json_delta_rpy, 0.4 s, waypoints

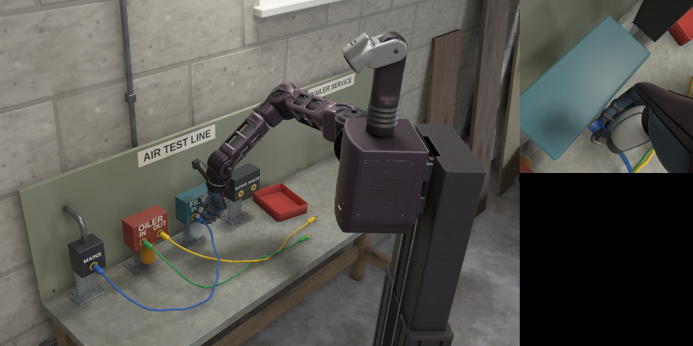R 468 -340 139, 54 38 -75, -43 -64 -64, 9, tips 14 27 105, 18 49 107, 4 48 107, -11 41 103, -23 41 92. Base. Camera 347 1103 1096, -3 -87 -48, -100 2 3

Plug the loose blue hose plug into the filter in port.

{"arm": {"position": {"x": -1.6, "y": 1.2, "z": -0.7}, "rotation": {"roll": 0.0, "pitch": -0.1, "yaw": -0.2}, "grip": 0.26, "thumb": {"thumb_x": -1.7, "thumb_y": -5.7, "thumb_z": 0.0}, "index": {"index_x": 0.0, "index_y": 8.1, "index_z": -1.1}, "middle": {"middle_x": -0.2, "middle_y": 9.6, "middle_z": -1.3}, "ring": {"ring_x": 0.9, "ring_y": 13.3, "ring_z": -1.4}, "little": {"little_x": -0.9, "little_y": 17.5, "little_z": 0.2}}}
